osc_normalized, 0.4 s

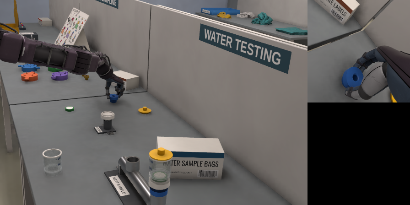R 650 33 33, 0 -1 -100, 100 0 0, 38, tips 13 10 104, 20 61 105, 5 61 105, -8 34 53, -18 33 48. Base. Camera -270 -1314 607, 61 71 -35, 77 -64 5

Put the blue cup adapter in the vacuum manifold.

[-0.021, -0.059, 0.304, 0.000, 0.002, -0.021, 0.42, 0.003, -0.006, 0.001, 0.000, 0.000, 0.000, 0.000, 0.000, 0.000, 0.001, 0.002, -0.015, 0.000, 0.004, -0.017, 0.000, 0.000, 0.000]
